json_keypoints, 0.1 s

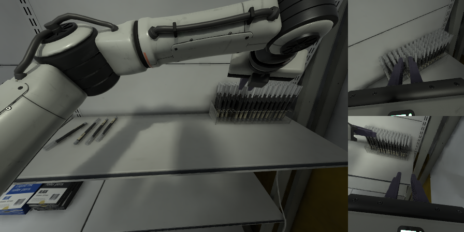R 405 -405 1313, 70 23 -67, 31 -95 0, 30. L 591 -128 1253, 82 -16 -55, -19 -98 1, 17. Base. Head 13 31. Camera 158 20 1367, 84 20 -51, 23 -97 0
{"right": {"points": [320.3, -432.2, 1393.6, 397.2, -381.1, 1313.0, 412.5, -428.4, 1313.0]}, "left": {"points": [493.0, -109.1, 1318.8, 587.8, -146.2, 1252.8, 594.6, -110.3, 1252.4]}, "base": [0.0, 0.0, 0.000], "head": [0.230, 0.540]}

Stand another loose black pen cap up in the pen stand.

{"right": {"points": [320.3, -432.3, 1393.4, 397.2, -381.2, 1312.8, 412.6, -428.5, 1312.9]}, "left": {"points": [488.7, -108.5, 1321.8, 583.5, -145.7, 1255.8, 590.3, -109.8, 1255.4]}, "base": [-0.1, -0.1, 0.000]}
